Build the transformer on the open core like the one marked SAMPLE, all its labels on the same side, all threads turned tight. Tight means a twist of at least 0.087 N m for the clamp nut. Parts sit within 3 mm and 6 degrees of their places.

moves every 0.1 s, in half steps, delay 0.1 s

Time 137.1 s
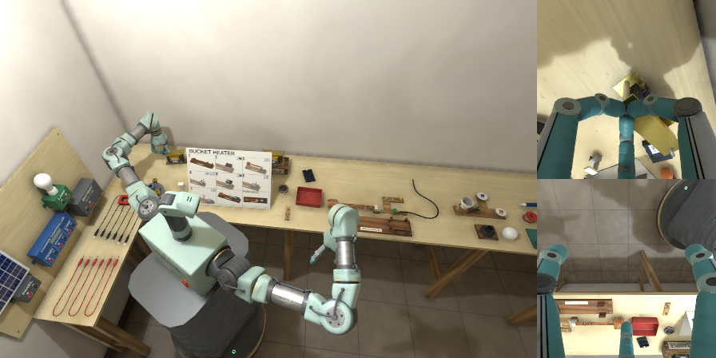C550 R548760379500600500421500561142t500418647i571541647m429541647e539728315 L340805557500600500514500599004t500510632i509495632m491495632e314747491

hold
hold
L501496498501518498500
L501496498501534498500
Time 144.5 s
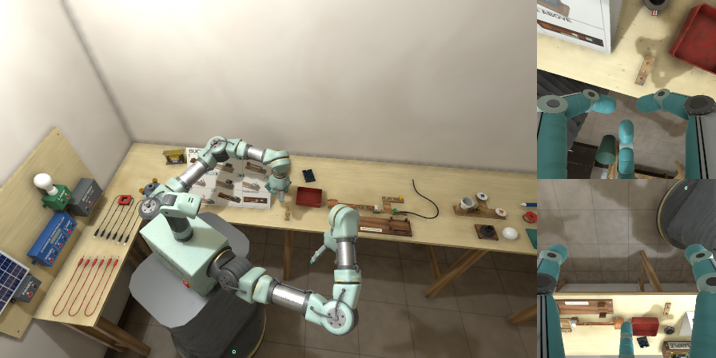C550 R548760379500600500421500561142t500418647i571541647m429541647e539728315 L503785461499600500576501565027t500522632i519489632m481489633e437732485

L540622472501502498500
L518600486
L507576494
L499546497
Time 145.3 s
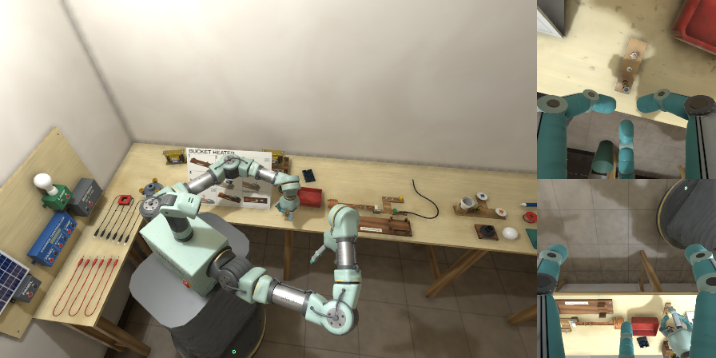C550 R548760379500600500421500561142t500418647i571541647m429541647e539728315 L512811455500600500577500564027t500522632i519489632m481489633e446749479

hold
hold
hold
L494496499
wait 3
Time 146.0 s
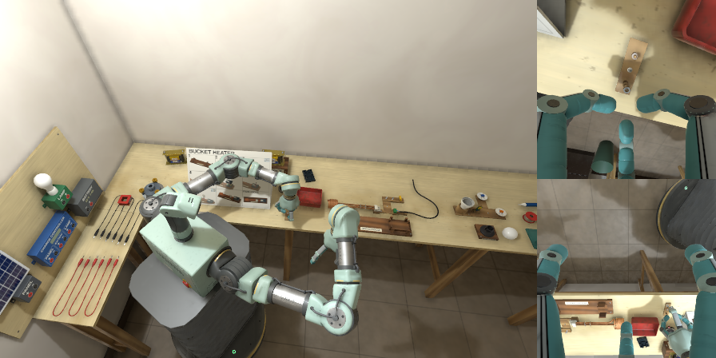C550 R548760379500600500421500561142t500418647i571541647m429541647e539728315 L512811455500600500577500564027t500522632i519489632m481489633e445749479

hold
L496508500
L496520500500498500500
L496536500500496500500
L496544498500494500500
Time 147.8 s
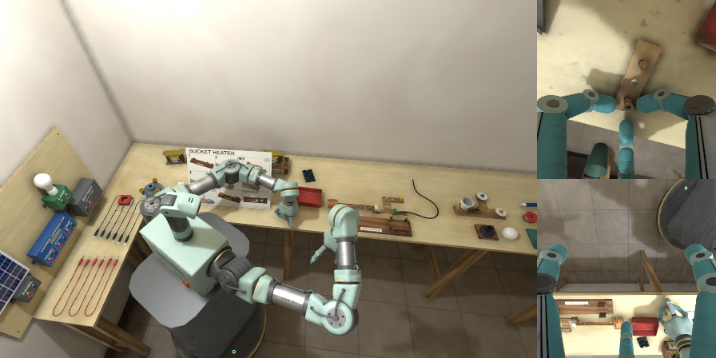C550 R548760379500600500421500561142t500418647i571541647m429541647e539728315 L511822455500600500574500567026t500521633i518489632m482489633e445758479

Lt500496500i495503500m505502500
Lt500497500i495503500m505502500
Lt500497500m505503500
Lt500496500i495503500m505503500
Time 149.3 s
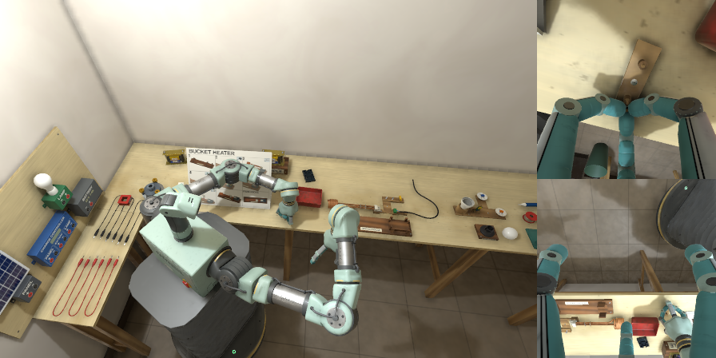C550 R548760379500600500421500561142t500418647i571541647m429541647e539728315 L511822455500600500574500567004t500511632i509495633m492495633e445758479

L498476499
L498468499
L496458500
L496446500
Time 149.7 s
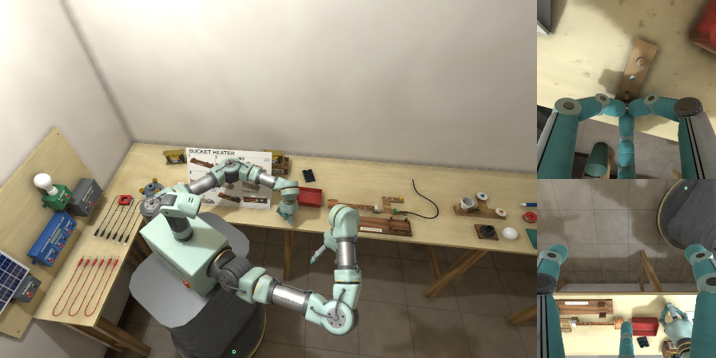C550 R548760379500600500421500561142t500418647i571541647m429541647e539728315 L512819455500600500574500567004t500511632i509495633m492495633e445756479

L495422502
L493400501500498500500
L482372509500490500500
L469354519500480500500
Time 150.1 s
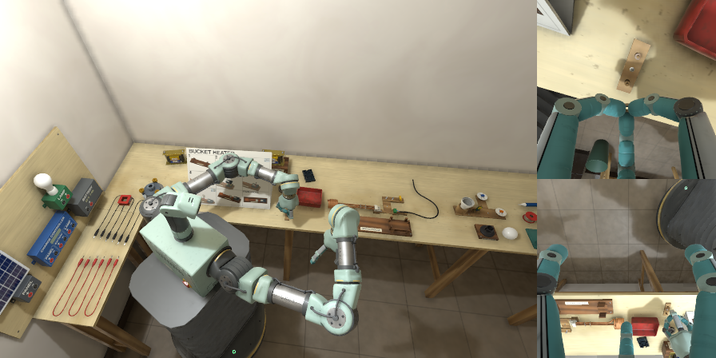C550 R548760379500600500421500561142t500418647i571541647m429541647e539728315 L511807455500600500574500568004t500511632i509495633m492495633e445749479

L444344534498464499500
L425344546498450499500
L404350559498436499500e420416553
L391358566499426502500e408424554
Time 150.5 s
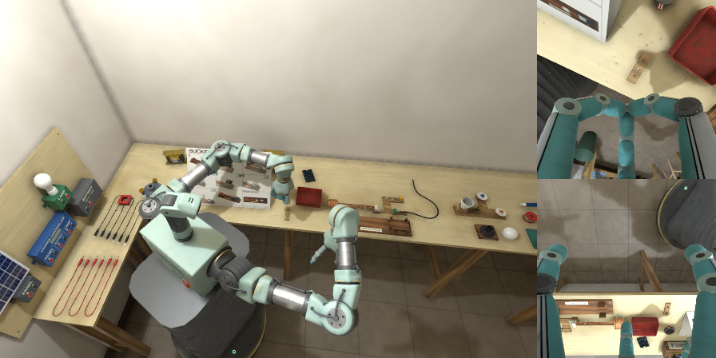C550 R548760379500600500421500561142t500418647i571541647m429541647e539728315 L503783461501600500559500581004t500511632i509495633m492495633e438733484

L381370570499420502500
L371380572499418502500
L360396571499416502500
L350410571499416502500
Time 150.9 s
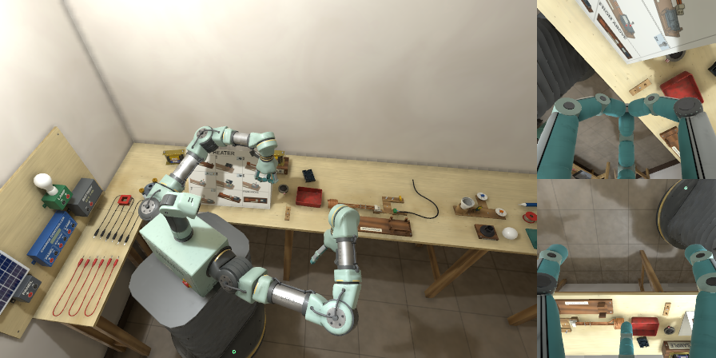C550 R548760379500600500421500561142t500418647i571541647m429541647e539728315 L485763472501600500520500598004t500511632i509495633m492495633e422722493

L339426570499416502500
L333438567499416502500
L330448566499416502500
L326458564499416502500e341498529
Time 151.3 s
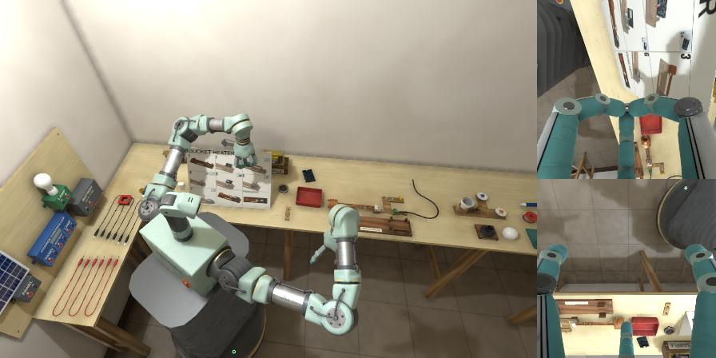C550 R548760379500600500421500561142t500418647i571541647m429541647e539728315 L460751483501600500474501597004t500511632i509495633m492495633e399716502

L324466563501416503500e335500517
L323474562502418501500e328498503
L322478560501418503500e325494486
L320484559499420502500e321496471
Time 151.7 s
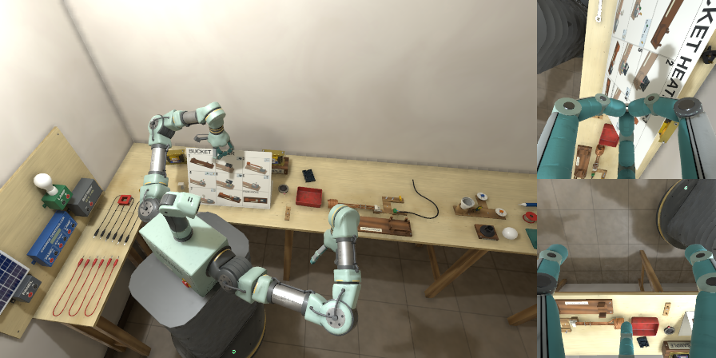C550 R548760379500600500421500561142t500418647i571541647m429541647e539728315 L433746494500600500434500575004t500511632i509495633m492495633e373715505

L320488559499420502500e325500458
L320492559500418500500e332506448
L323498562500416500500e344510437
L324504568500414500500e359514434
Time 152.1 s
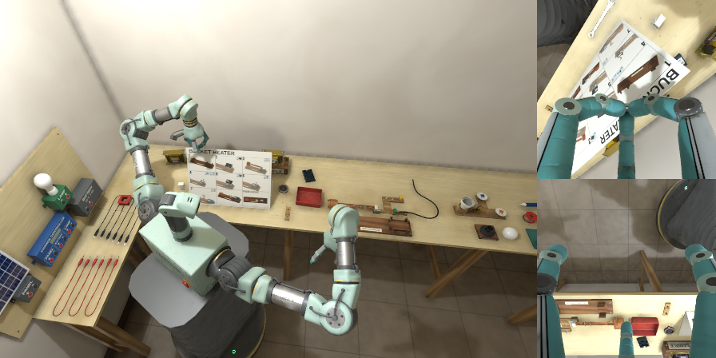C550 R548760379500600500421500561142t500418647i571541647m429541647e539728315 L405744503500600500408500538004t500511632i509495633m492495633e344715500

L328512574499410502500e379526438
L333518583499406502500e398534445
L345532595499402502500
L361548607501398503500
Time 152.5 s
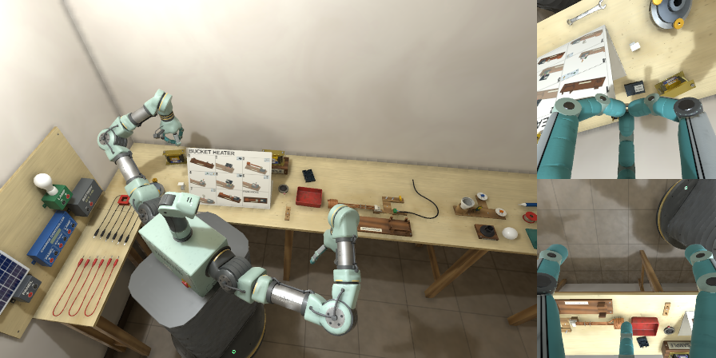C550 R548760379500600500421500561142t500418647i571541647m429541647e539728315 L378746515501600499401501490004t500511632i509495633m492495633e323719490

L395572621501396503500
L431592629501398503500
L474610631501406503500
L504618628501416503500
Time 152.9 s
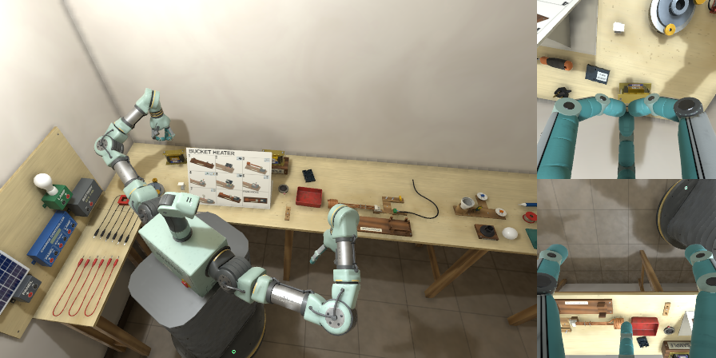C550 R548760379500600500421500561142t500418647i571541647m429541647e539728315 L361757534501600499421500439004t500511632i509495633m492495633e316727488

L522628617503428504500
L528636600504440502500
L523634573504454502500
L516626550503470499500
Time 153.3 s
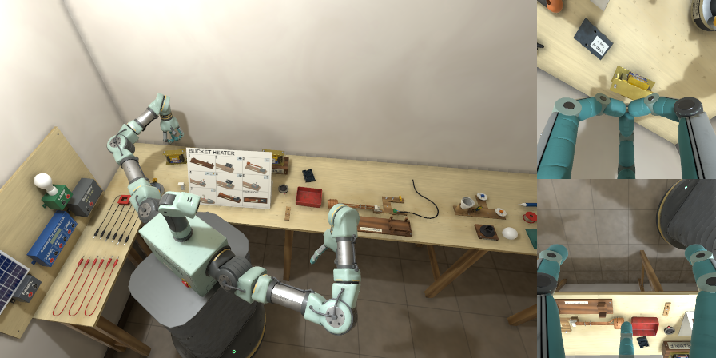C550 R548760379500600500421500561142t500418647i571541647m429541647e539728315 L364778552500600499451499413004t500511632i509495633m492495633e324734496

L511604527503482499500
L507582512
L505550504
L502526501
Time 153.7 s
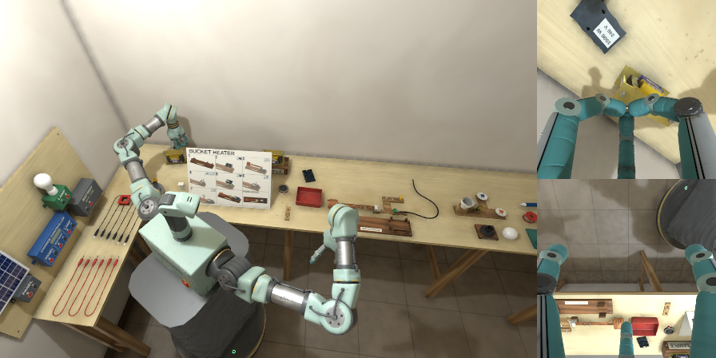C550 R548760379500600500421500561142t500418647i571541647m429541647e539728315 L365795557500600499461499408004t500511632i509495633m492495633e326742499

hold
hold
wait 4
L502498496
hold
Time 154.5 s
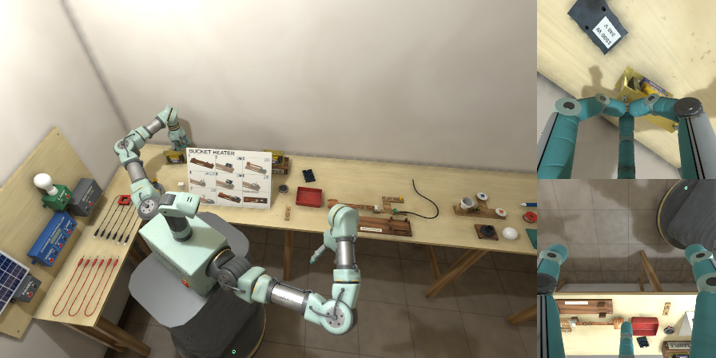C550 R548760379500600500421500561142t500418647i571541647m429541647e539728315 L366797557500600500461500408004t500511632i509495633m492495633e326743499

hold
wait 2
L498494504
L498492508
hold
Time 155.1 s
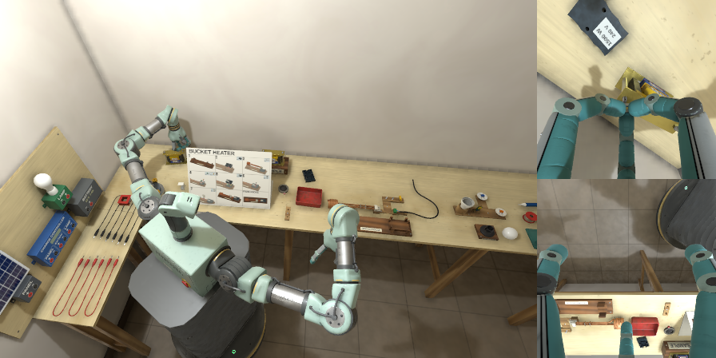C550 R548760379500600500421500561142t500418647i571541647m429541647e539728315 L366797557500600500461500408004t500511632i509495633m492495633e326743499

L500494504
hold
L500496500
hold
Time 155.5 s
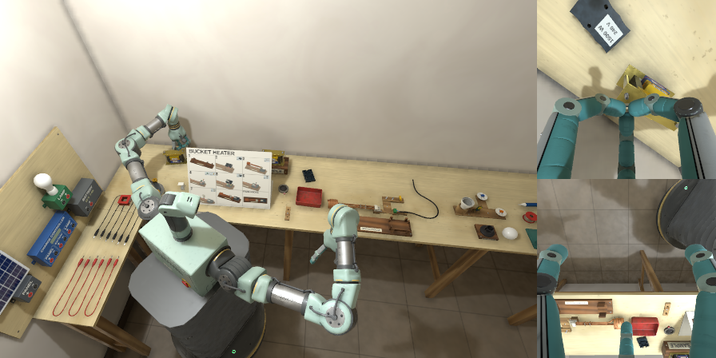C550 R548760379500600500421500561142t500418647i571541647m429541647e539728315 L366796558500600500461500408004t500511632i509495633m492495633e327743500

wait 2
L498504499
L498512499503500499500
L498518499
L498522499
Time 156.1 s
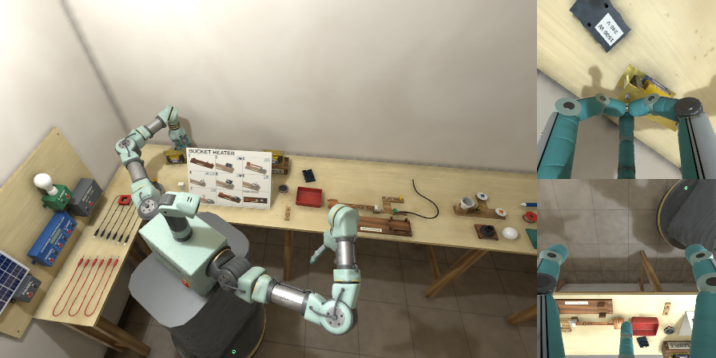C550 R548760379500600500421500561142t500418647i571541647m429541647e539728315 L366798559500600500461500408004t500511632i509495633m492495633e328743500

L499518497
L499516497
L499512497
L498510499
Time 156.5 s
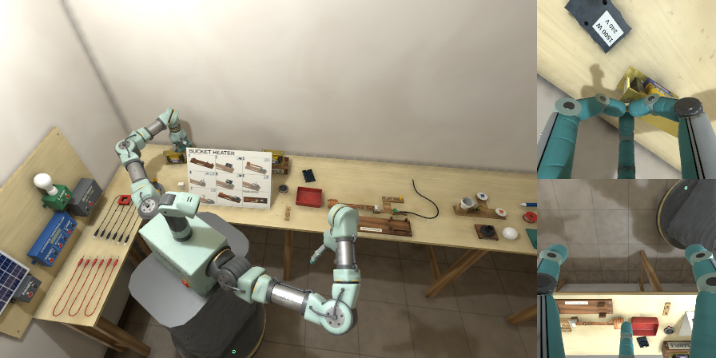C550 R548760379500600500421500561142t500418647i571541647m429541647e539728315 L366801559500600501461501408004t500511632i509495633m492495633e327745499

L498510499
L498508499
L499508497
L499506497
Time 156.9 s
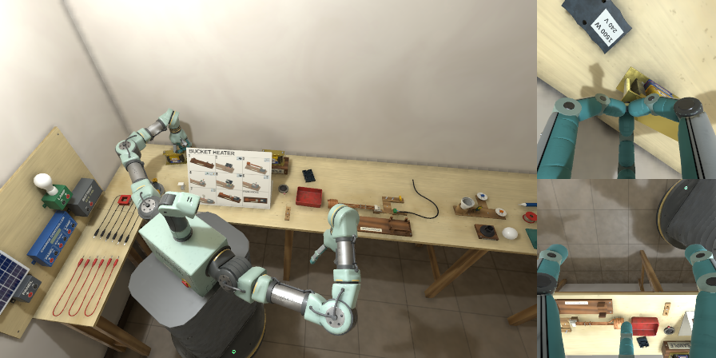C550 R548760379500600500421500561142t500418647i571541647m429541647e539728315 L366803559500600501461501408004t500511632i509495633m492495633e327745499

L499504497
Lt500496497i497503497m503503497
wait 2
L499500497500550500500
L499500497500598500500
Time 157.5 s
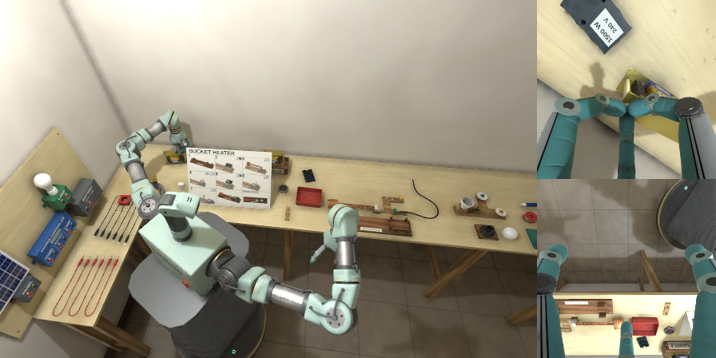C550 R548760379500600500421500561142t500418647i571541647m429541647e539728315 L366804559500600501461501408004t500511632i509495632m492495632e327746499

L499500497499642502500
L499500497499658502500
L499500497499662502500
L499500497500664500500
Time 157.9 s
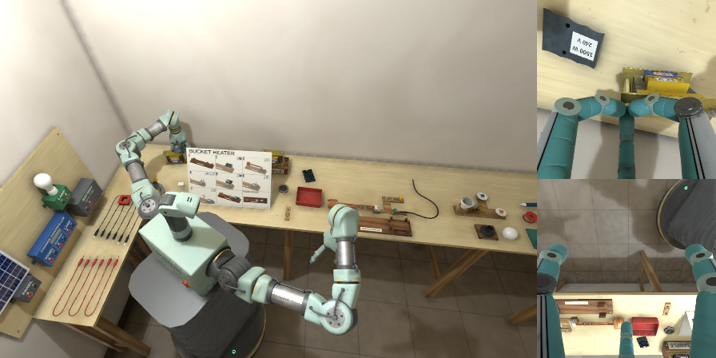C550 R548760379500600500421500561142t500418647i571541647m429541647e539728315 L366804559500600501416501446005t500511632i509495632m492496632e327745499

L499500497502664501500e504488502
L499500497502664501500
L498500499502662501500
L498500499502662501500
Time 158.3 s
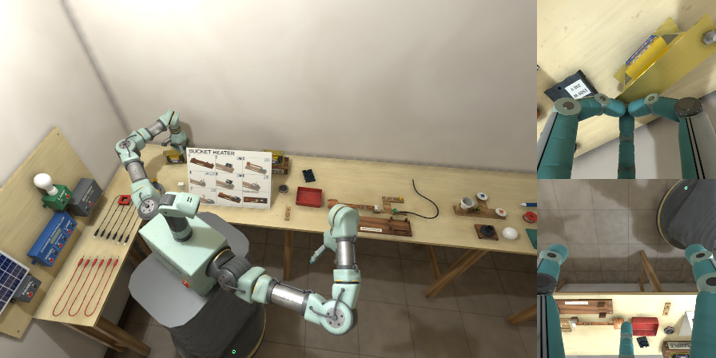C550 R548760379500600500421500561142t500418647i571541647m429541647e539728315 L366804559500600501405500532005t500511632i509495632m492495632e327744499

L498500499500662500500
L498500499502664501500
L498500499501664503500
L498500499502664501500
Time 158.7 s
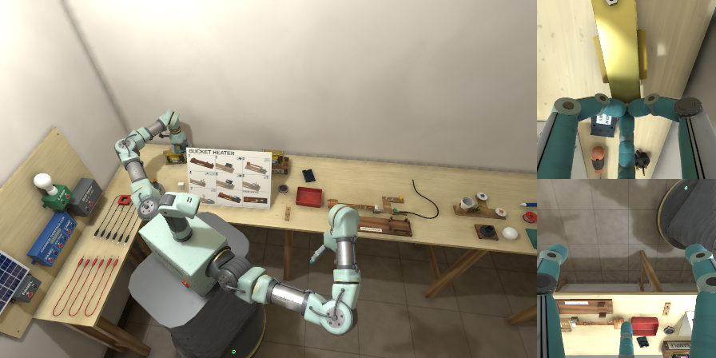C550 R548760379500600500421500561142t500418647i571541647m429541647e539728315 L366804558501600500464500593005t500511632i509495632m492495632e327743499

L498500499502662501500e505486503
L497500501500662500500
L497500501502662501500
L497500501501662503500
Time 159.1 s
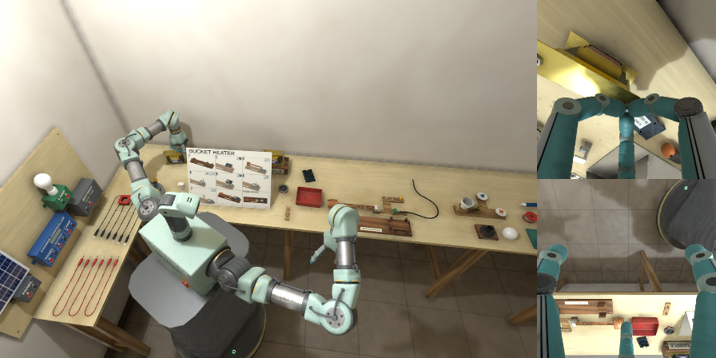C550 R548760379500600500421500561142t500418647i571541647m429541647e539728315 L366804558501600500550499587005t500511632i509495632m492495632e327741499

L499500502502662501500
L499500502502664501500
L500500500500664500500
L500500500500664500500
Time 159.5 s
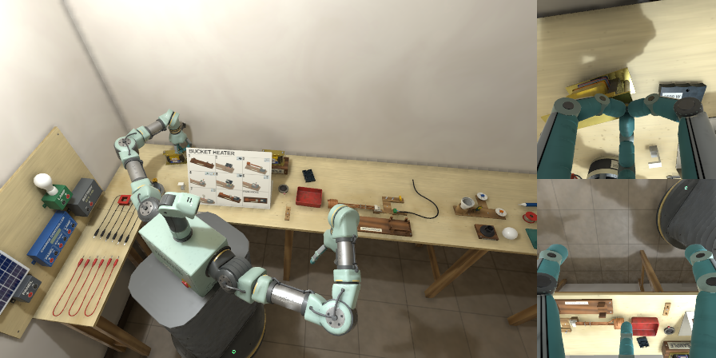C550 R548760379500600500421500561142t500418647i571541647m429541647e539728315 L365804558500600501599500517005t500511632i509495632m491495632e327740499

L500500500501662503500
L500500500502662501500
L500500500502662501500i498503499
L500500500500654500500
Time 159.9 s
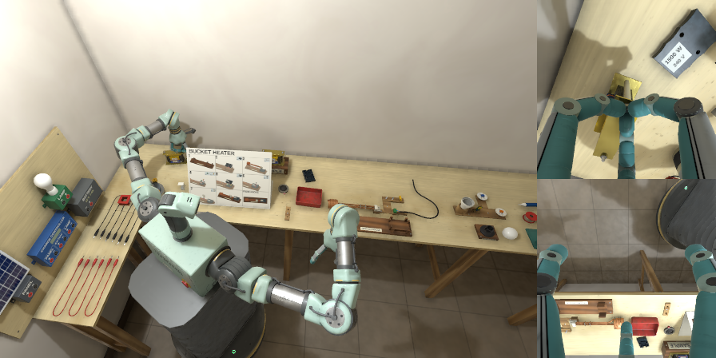C550 R548760379500600500421500561142t500418647i571541647m429541647e539728315 L365804559500600501575500434005t500511632i509495632m491495632e327739499

L500500500500614500500
L500500500500566500500
hold
hold
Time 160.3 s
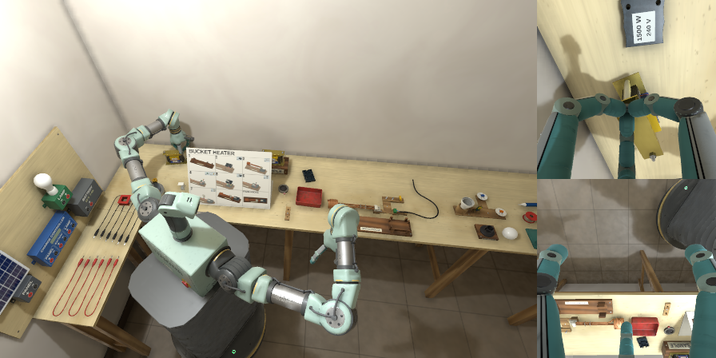C550 R548760379500600500421500561142t500418647i571541647m429541647e539728315 L366804559501600500515500401005t500511632i509495632m491496632e327739499

hold
hold
Lt500498499i499501499m502502499
L499500497500488500500t500499500i499500500m501500500
L499500497500448500500t500502500i501499500m499499500
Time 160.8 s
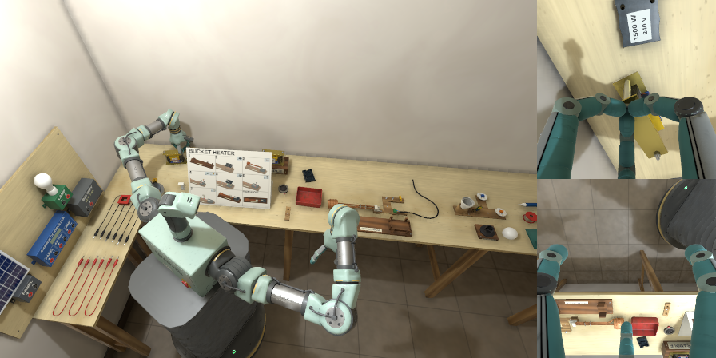C550 R548760379500600500421500561142t500418647i571541647m429541647e539728315 L366804559501600501512500401005t500511632i509495632m491496632e328739499

L499500497500402500500t500503500i503498500m497498500
L499500497498364499500
L499498497498346499500t500501500
L499496497500342500500
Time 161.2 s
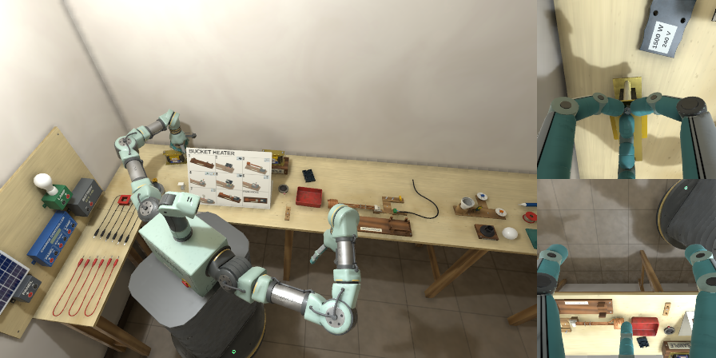C550 R548760379500600500421500561142t500418647i571541647m429541647e539728315 L366804559500600500558500419010t500514632i511494632m489494632e327740499

L499496497500340500500i501499500m499499500
L501496498500340500500
L499498497501340498500t500501500
L501496498501340498500
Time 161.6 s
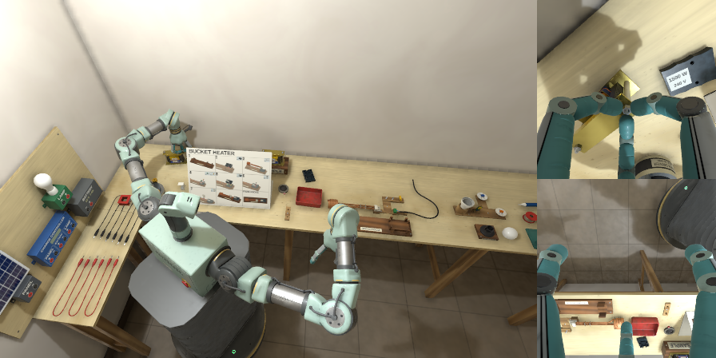C550 R548760379500600500421500561142t500418647i571541647m429541647e539728315 L366804559500600500600500492012t500514632i512493632m488493632e327741499

L499496497501340498500
L499496497500340500500e506502505
L499498497498340499500
L499498497498340499500
